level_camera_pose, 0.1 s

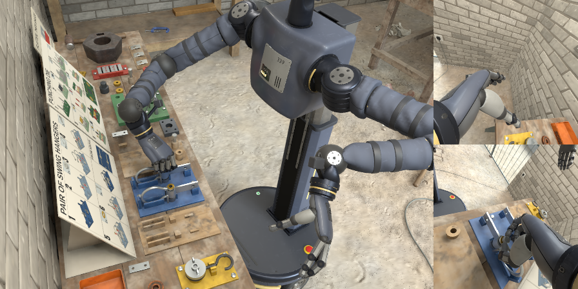R -142 964 896, -1 100 1, 80 1 -60, 7, tips 17 30 107, 18 61 108, 7 43 74, -10 40 66, -21 39 59. L 182 778 488, -73 61 -31, -49 -15 86, 96, tips 15 12 123, 21 -106 124, 4 -106 125, -13 -107 122, -28 -104 102. Base. Camera 1025, 2 69 72, 100 -3 0
R465741474499600501580501440007t500500500i500500500m500500500r500500500l500500500 L545695372427561469451485586096t500500500i500500500m500500500r500500500l500500500 B500500500

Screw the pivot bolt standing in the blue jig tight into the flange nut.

R464741474499600501544501410000t501506497i502494497m500500497r500500497l500500498 L545694372
